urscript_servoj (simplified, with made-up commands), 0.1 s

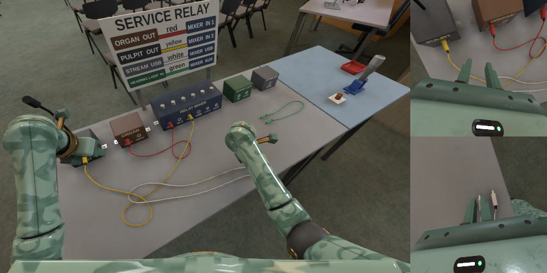R joints 21 0 -26 91 32 -137 139, 449 -186 43, 15 -41 -90, -93 -37 1, 10. L joints 9 15 14 123 72 -137 49, 418 352 145, 39 -1 -92, -1 -100 1, 31. Torso joints 409. Base. Head 0 52. Camera 118 0 618, 61 0 -79, 0 -100 0
right: servoj([0.3660, -0.0067, -0.4504, 1.5853, 0.5584, -2.3916, 2.4247])
right: rq_move(232)
left: servoj([0.1562, 0.2696, 0.2372, 2.1428, 1.2528, -2.3844, 0.8489])
left: rq_move(184)
set_torso([0.409])
set_base([0.000, 0.000, 0.0000])
set_head([0.0002, 0.9091])

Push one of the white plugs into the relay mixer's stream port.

right: servoj([0.3656, -0.0100, -0.4490, 1.5841, 0.5567, -2.3927, 2.4277])
set_base([0.000, 0.000, -0.0001])
